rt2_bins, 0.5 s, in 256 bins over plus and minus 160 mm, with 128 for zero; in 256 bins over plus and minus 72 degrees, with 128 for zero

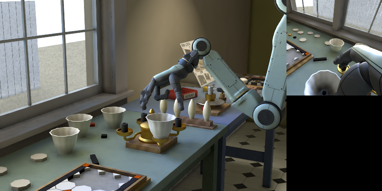R 501 -105 978, 14 45 -88, 95 -32 -1, 115, tips 20 -13 147, 31 126 149, 8 126 150, -13 49 80. Base. Camera 712 1388 1377, -9 -97 -23, -100 10 0

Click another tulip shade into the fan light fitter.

0 146 125 130 128 128 120 0 128 128 128 128 128 128 128 128 128 128 128 128 128 128 128
